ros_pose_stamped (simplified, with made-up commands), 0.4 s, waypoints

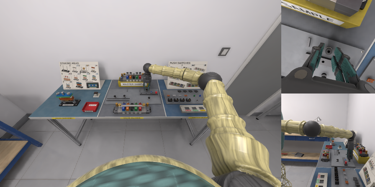R 901 -211 49, 1 0 -100, -15 -99 0, 33. Head -10 42. Camera 133 -15 677, 73 -12 -67, -17 -99 0
pose: {position: {x: 0.9005, y: -0.2107, z: 0.0489}, orientation: {x: -0.997, y: 0.077, z: -0.005, w: 0.002}}
gripper: {position: 0.0332}
head: {pan: -0.169, tilt: 0.733}

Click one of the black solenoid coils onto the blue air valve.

pose: {position: {x: 0.9002, y: -0.2127, z: 0.0293}, orientation: {x: -0.997, y: 0.081, z: -0.004, w: -0.002}}
